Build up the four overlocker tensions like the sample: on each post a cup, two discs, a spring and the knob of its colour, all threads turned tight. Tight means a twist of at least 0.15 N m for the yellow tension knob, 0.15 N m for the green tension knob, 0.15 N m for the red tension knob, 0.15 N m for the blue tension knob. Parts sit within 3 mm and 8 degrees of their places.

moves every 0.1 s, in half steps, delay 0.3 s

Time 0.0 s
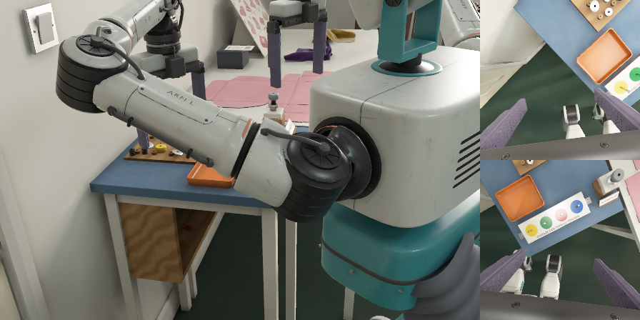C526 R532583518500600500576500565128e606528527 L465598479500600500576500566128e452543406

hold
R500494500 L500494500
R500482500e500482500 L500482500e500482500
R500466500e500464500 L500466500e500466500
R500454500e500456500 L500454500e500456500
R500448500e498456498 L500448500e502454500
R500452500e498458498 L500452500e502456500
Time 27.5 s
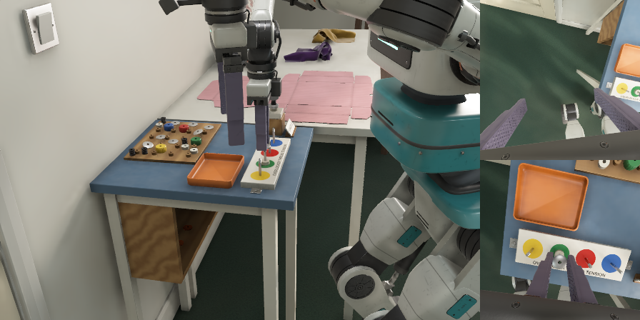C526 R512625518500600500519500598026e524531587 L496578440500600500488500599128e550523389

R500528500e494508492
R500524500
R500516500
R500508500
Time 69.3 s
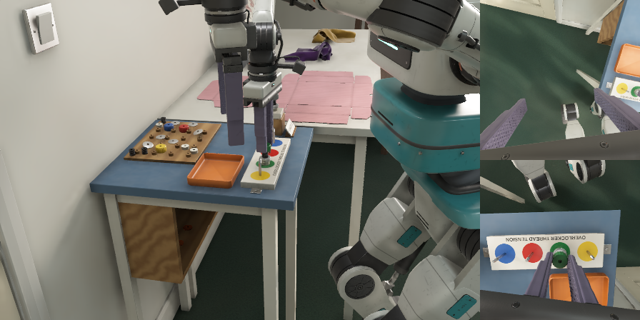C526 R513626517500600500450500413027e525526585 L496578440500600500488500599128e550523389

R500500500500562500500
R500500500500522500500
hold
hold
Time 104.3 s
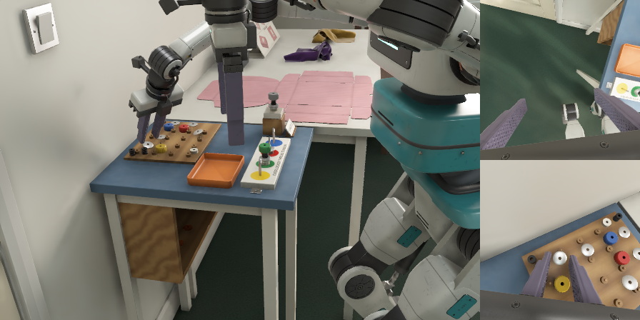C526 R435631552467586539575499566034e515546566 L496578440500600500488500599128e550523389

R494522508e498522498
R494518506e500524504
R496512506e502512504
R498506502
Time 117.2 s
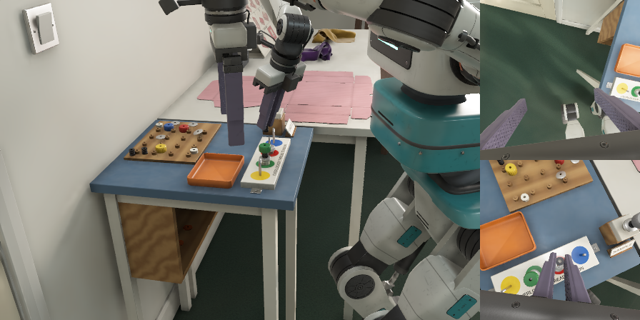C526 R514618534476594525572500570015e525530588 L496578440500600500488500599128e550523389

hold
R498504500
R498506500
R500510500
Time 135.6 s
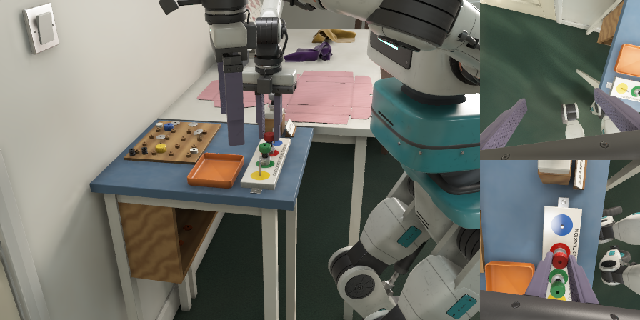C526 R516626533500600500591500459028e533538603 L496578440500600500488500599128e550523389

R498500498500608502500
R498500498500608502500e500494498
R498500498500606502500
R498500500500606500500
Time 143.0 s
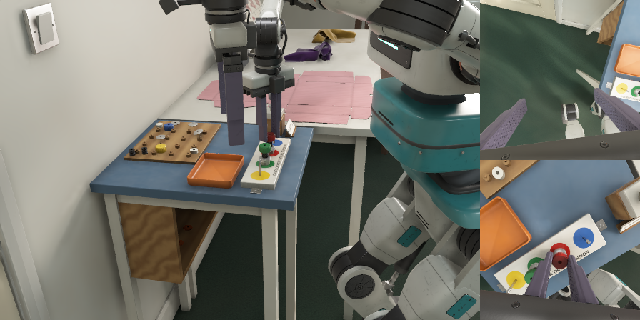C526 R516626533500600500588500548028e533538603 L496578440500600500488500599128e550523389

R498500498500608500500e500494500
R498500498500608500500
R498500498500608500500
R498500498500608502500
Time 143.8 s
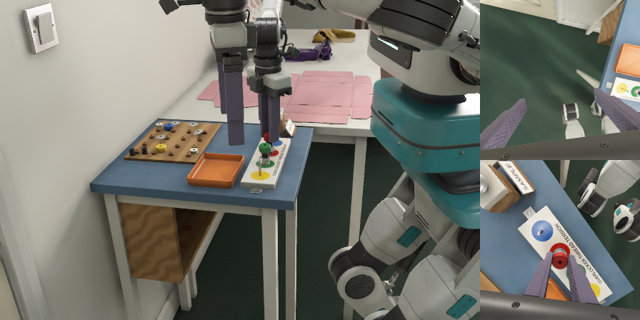C526 R516626533500600500541500409028e533537603 L496578440500600500488500599128e550523389

R498500500500608500500
R498500500500608500500
R498500500502606500500
R498500500502606500500e498492496
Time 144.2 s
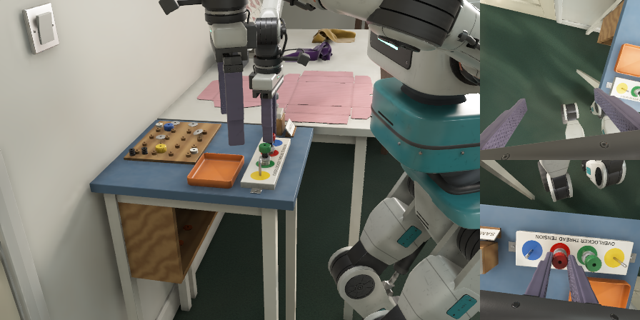C526 R516626532500600500462500408028e533536602 L496578440500600500488500599128e550523389

R498500500500600500500
R498500500500562500500
R498500500500522500500
hold
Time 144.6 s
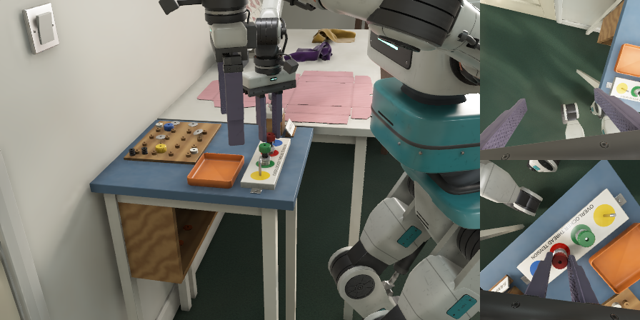C526 R516626532500600500406500465028e533535602 L496578440500600500488500599128e550523389

hold
R498500500500498500510
R498500500500498500507
hold
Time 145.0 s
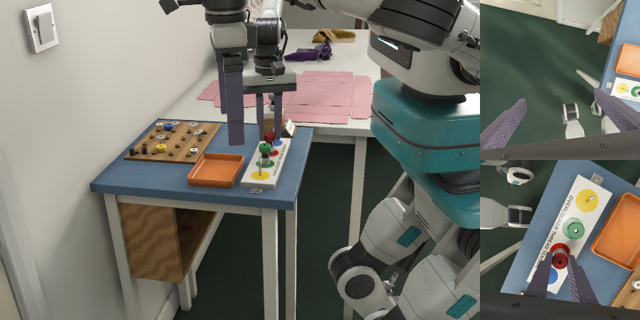C526 R516626532500600500400500493028e533535602 L496578440500600500488500599128e550523389

hold
R502500500502492500500
R502500500502454500500
R500502500500414500500e500500500
R500502502500396500500
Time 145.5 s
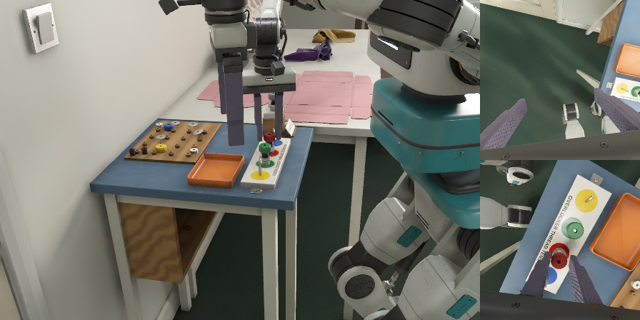C526 R516626532500600500400500492035e533535602 L496578440500600500488500599128e550523389

R500500502500394500500
R500500500500392500500
R500500500500392500500e500500500
R500500500500392500500
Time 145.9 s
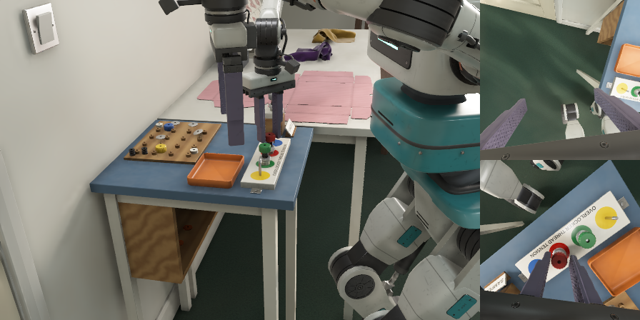C526 R516626532500600500419500441035e533535602 L496578440500600500488500599128e550523389

R500498498500392500500
R500500500500394500500
R500500500500394500500e502500504
R500500500500392500500
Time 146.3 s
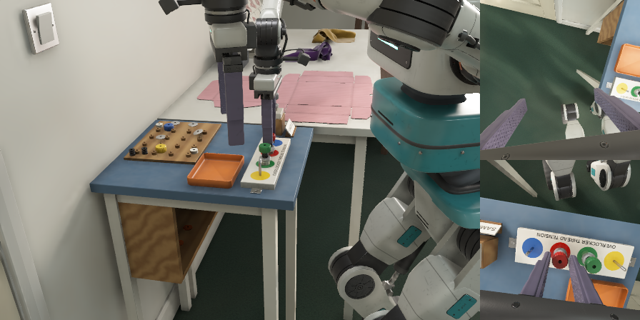C526 R516626532500600500488500401035e533536602 L496578440500600500488500599128e550523389

R500500500500392500500
R500500500500392498500e500502502
R500500500500392500500
R500500500500394500500
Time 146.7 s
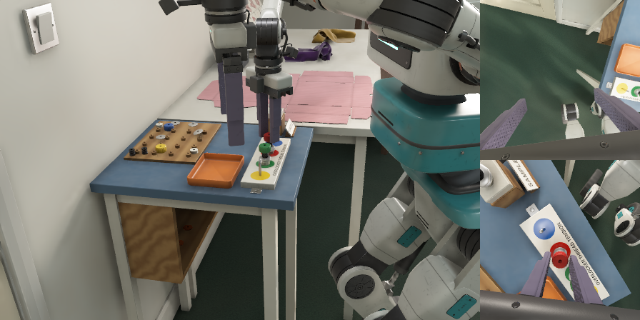C526 R516626532500600500565500424035e533537603 L496578440500600500488500599128e550523389

R502500500500394500500e500500500
R500500500500392500500
R500500500500392500500
R500500500500394500500e500502500
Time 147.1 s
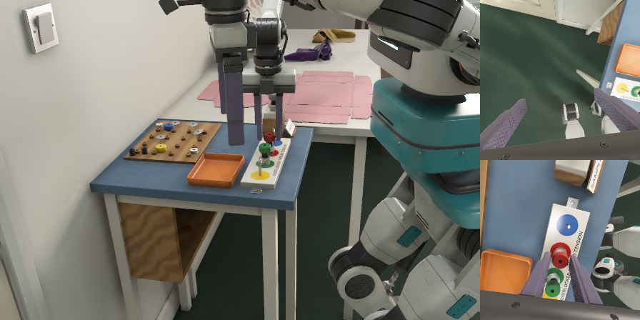C526 R516626532500600500600500495035e533538603 L496578440500600500488500599128e550523389

R500500500500394500500
R500500500500392500500
R500500500500392500500e500504500
R500500500500392500500
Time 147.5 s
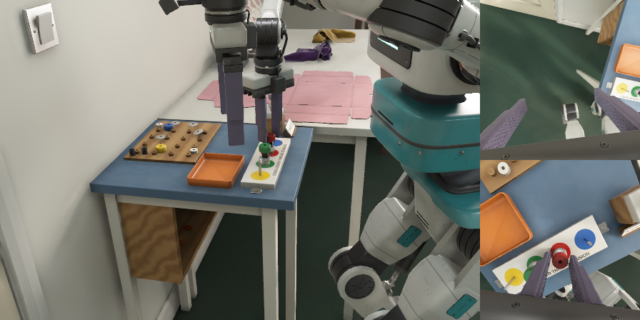C526 R516626532500600500572500570035e533539603 L496578440500600500488500599128e550523389

R500500500500392500500e500496498
R500500500502394500500
R500500500502394500500
R500500500500392500500
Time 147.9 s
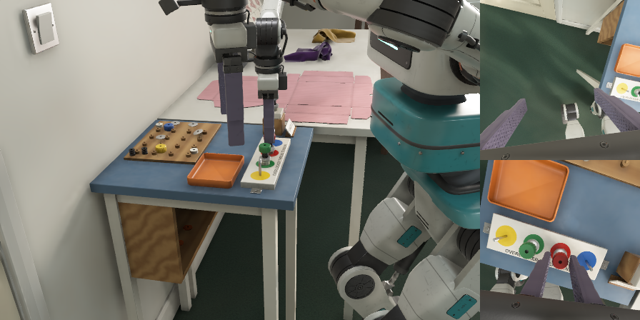C526 R516626532500600500497500600035e533540603 L496578440500600500488500599128e550523389

R500500502500400500500e502500504
R500500500500438500500
R500500498500478500500
hold
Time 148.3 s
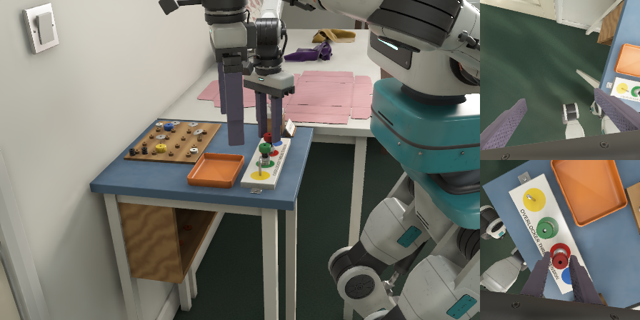C526 R516626532500600500425500566035e532540603 L496578440500600500488500599128e550523389

R500500500500500500486
hold
hold
hold
hold
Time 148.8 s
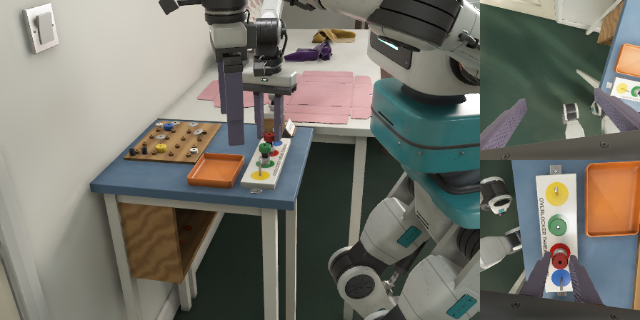C526 R516626532500600500409500542035e532540603 L496578440500600500488500599128e550523389

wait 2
R500500500500502500492
hold
R500500500500500500500
hold
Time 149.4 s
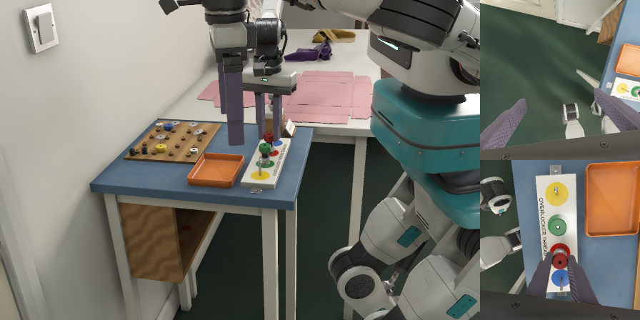C526 R516626532500600500409500543028e532540603 L496578440500600500488500599128e550523389

R500500500500506500500
R500500500500546500500
R500500500500586500500
R500500500500604500500e500494498
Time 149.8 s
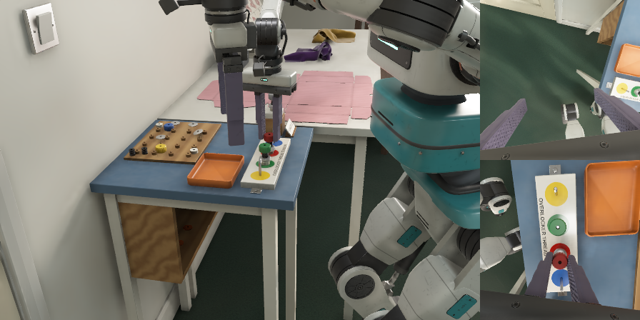C526 R516626532500600500410500544028e532540603 L496578440500600500488500599128e550523389

R500500500500608500500
R500500500500608500500
R500500500500606500500
R500500500500606500500e500494498
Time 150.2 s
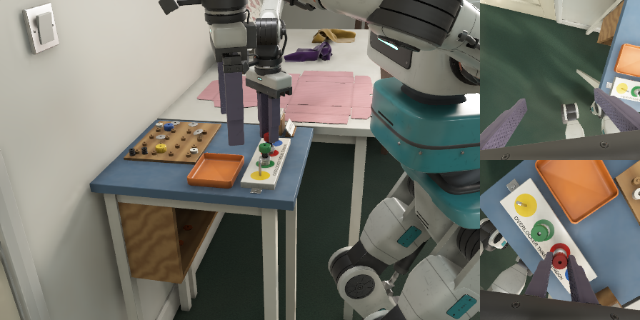C526 R516626532500600500454500589028e532539603 L496578440500600500488500599128e550523389

R500500500500608500500
R500500498500608500500
R500500498500608500500e498496494
R500500498500608500500
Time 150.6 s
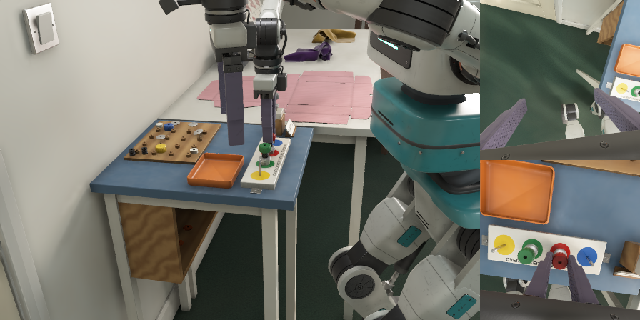C526 R516626533500600500534500594028e533539603 L496578440500600500488500599128e550523389

R500500498500606500500
R500500498500606500500e498494494
R500500498500608500500
R500500498500608500500
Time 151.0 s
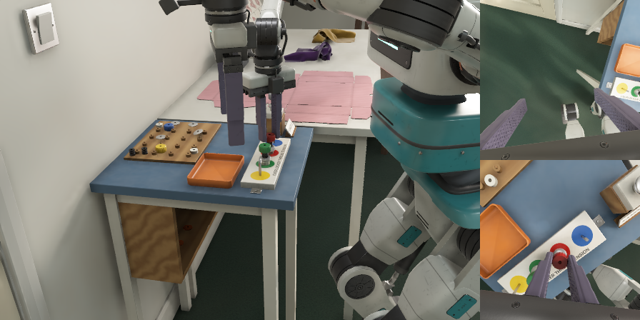C526 R516626533500600500592500539028e533538603 L496578440500600500488500599128e550523389

R498500498500608500500e498498496
R498500498500608500500
R498500498500608500500e500492498
R498500498500606500500
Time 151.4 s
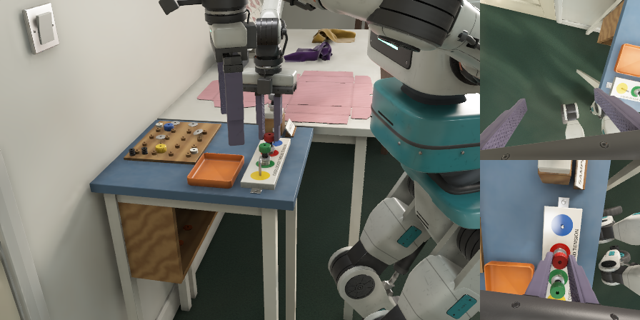C526 R516626533500600500591500459028e533538603 L496578440500600500488500599128e550523389

R498500498500606500500
R498500498500608502500
R498500498500608502500e500492498
R496500498500608500500
